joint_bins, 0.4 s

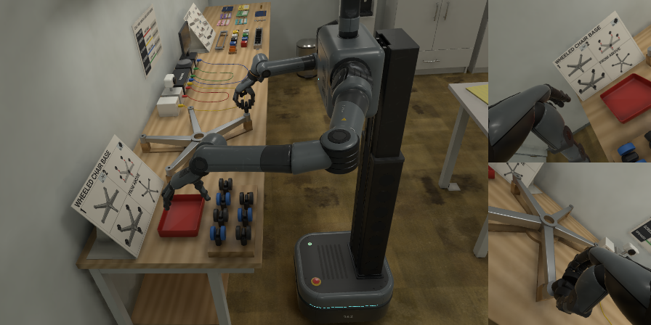R joints -24 50 6 120 40 -59 16, 431 -442 118, -7 0 -100, 100 -3 -7, 45, tips 18 15 123, 26 77 125, 6 77 125, -14 43 56. L joints 28 83 -31 91 -104 50 -164, 594 379 245, 0 0 -100, -100 0 0, 96, tips 17 13 122, 29 -106 123, 6 -107 125, -18 -107 121. Torso joints 787. Base. Camera 338 1257 1032, 6 -80 -60, -100 -1 -9

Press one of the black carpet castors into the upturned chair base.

129 126 124 124 125 132 127 80 128 128 128 128 128 128 128 128 128 128 128 128 128 128 128 128 128 128 128 255 128 128 128 128 128 128 128 128 128 128 128 128 128 128 128 128
